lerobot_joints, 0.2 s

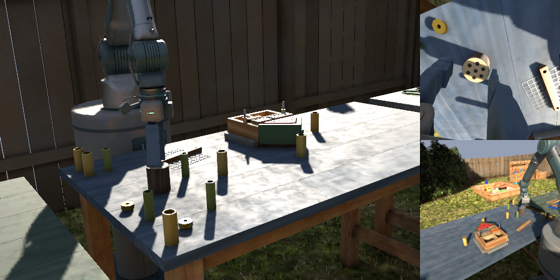R joints 27 34 110 0 36 -70, 491 -232 840, 0 0 -100, -69 72 0, 68. Torso joints 126. Base. Camera 1367 -916 1191, -68 68 -28, 71 70 -5
{"j1.pos": 26.7, "j2.pos": 33.7, "j3.pos": 109.7, "j4.pos": -0.2, "j5.pos": 36.5, "j6.pos": -70.2, "grip.pos": 76, "t1.pos": 125.7, "forward.pos": 0.0, "left.pos": 0.0, "turn_left.pos": 0.0}

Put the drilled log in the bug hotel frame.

{"j1.pos": 26.7, "j2.pos": 35.5, "j3.pos": 110.0, "j4.pos": -0.2, "j5.pos": 34.2, "j6.pos": -70.2, "grip.pos": 76, "t1.pos": 125.7, "forward.pos": 0.1, "left.pos": 0.0, "turn_left.pos": 0.0}
